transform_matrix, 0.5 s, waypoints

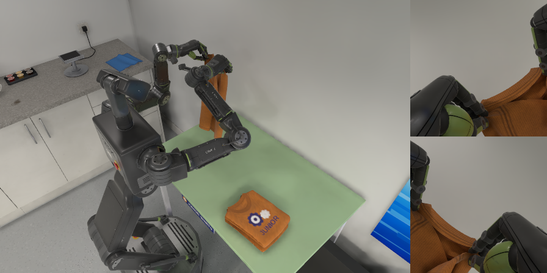R 526 13 1325, 66 19 -73, 72 13 69, 0, tips 15 37 124, 21 49 125, 4 48 124, -13 47 122, -27 49 109. L 531 158 1326, 66 -20 -72, -71 14 -69, 0, tips 15 -39 124, 21 -52 126, 3 -51 124, -13 -47 122, -28 -49 109. Base. Camera -209 -875 1986, 42 60 -68, 80 -60 -4
right matrix: -0.227 0.715 0.661 0.526 0.973 0.133 0.191 0.013 0.048 0.686 -0.726 1.325; gripper: 0.000; thumb: 0.015 0.037 0.124; index: 0.021 0.049 0.125; middle: 0.004 0.048 0.124; ring: -0.013 0.047 0.122; little: -0.027 0.049 0.109
left matrix: -0.237 -0.714 0.659 0.531 -0.970 0.137 -0.200 0.158 0.052 -0.687 -0.725 1.326; gripper: 0.000; thumb: 0.015 -0.039 0.124; index: 0.021 -0.052 0.126; middle: 0.003 -0.051 0.124; ring: -0.013 -0.047 0.122; little: -0.028 -0.049 0.109
base: 0.000 0.000 0.000

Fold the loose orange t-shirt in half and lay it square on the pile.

right matrix: -0.227 0.715 0.661 0.527 0.973 0.133 0.190 0.013 0.048 0.686 -0.726 1.325; thumb: 0.021 0.079 0.101; index: 0.018 0.024 0.112; middle: 0.005 0.038 0.118; ring: -0.013 0.048 0.122
left thumb: 0.021 -0.080 0.100; index: 0.019 -0.026 0.113; middle: 0.005 -0.041 0.119
